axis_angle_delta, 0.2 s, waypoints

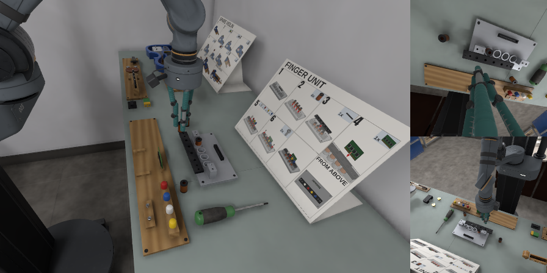R 532 -12 99, -2 0 -100, 87 -49 -2, 19. Base. Camera 405 -547 493, 29 73 -62, 95 -30 8

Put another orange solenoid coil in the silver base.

position: 3.8 -3.5 -1.2; rotation: -0.47 -0.87 -0.11 0.7; gripper: 0.9
base: 0.0 0.0 0.0
